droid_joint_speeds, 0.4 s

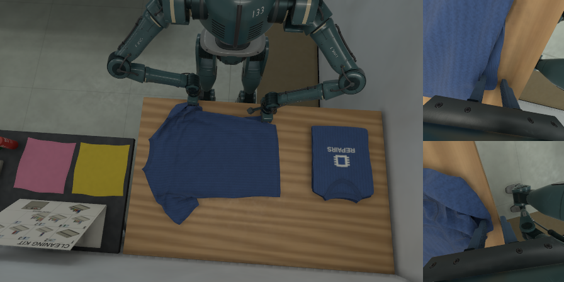R joints 55 46 -114 123 -142 68 9, 232 -170 795, 2 -1 -100, -100 9 -2, 30. L joints 68 43 -121 114 51 -58 0, 295 175 794, 1 -1 -100, -100 -5 -1, 31. Torso joints 492. Base. Camera 709 -46 2018, -22 -2 -98, -6 100 -1

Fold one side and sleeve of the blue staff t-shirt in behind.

[0.03, 0.02, 0.02, 0.02, 0.04, 0.02, -0.02, 0.72, 0.00, 0.01, 0.00, 0.01, -0.01, -0.01, 0.01, 0.71, 0.001, 0.000, 0.000, 0.000]
